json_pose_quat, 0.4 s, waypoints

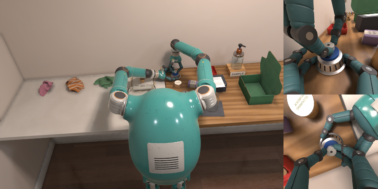R 647 -138 55, -1 -1 -100, 42 91 -1, 16, tips 0 -17 144, 12 14 145, -12 17 146. L 645 -130 19, 25 -92 -31, -97 -21 -14, 78, tips 0 40 146, 12 -69 147, -12 -41 147. Base. Camera -953 38 1216, 76 5 -65, 0 -100 -8
{"right": {"position": [0.647, -0.138, 0.055], "rotation": [0.004, -0.214, -0.977, 0.004], "gripper": 0.016, "thumb": [0.000, -0.017, 0.144], "index": [0.012, 0.014, 0.145], "middle": [-0.012, 0.017, 0.146]}, "left": {"position": [0.645, -0.130, 0.019], "rotation": [0.322, 0.605, -0.539, 0.490], "gripper": 0.078, "thumb": [0.000, 0.040, 0.146], "index": [0.012, -0.069, 0.147], "middle": [-0.012, -0.041, 0.147]}, "base": [0.000, 0.000, 0.000]}

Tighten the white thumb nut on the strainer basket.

{"right": {"position": [0.649, -0.139, 0.055], "rotation": [-0.001, -0.613, -0.790, 0.008], "gripper": 0.001, "thumb": [0.000, -0.004, 0.138], "index": [0.012, 0.005, 0.142], "middle": [-0.012, 0.006, 0.141]}, "left": {"position": [0.644, -0.131, 0.012], "rotation": [0.317, 0.604, -0.543, 0.489], "gripper": 0.063, "thumb": [0.000, 0.031, 0.145], "middle": [-0.012, -0.030, 0.144]}}
